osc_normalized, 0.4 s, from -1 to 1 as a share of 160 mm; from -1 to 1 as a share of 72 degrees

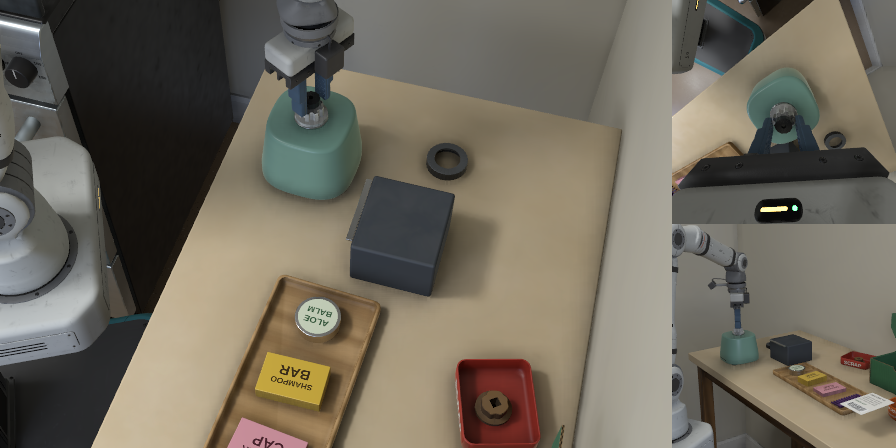R 494 13 139, 0 1 -100, 84 55 0, 32. Camera 347 -834 1077, 12 56 -82, 98 -20 0

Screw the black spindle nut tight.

[0.000, 0.000, 0.000, 0.000, 0.000, 0.003, 1.00]
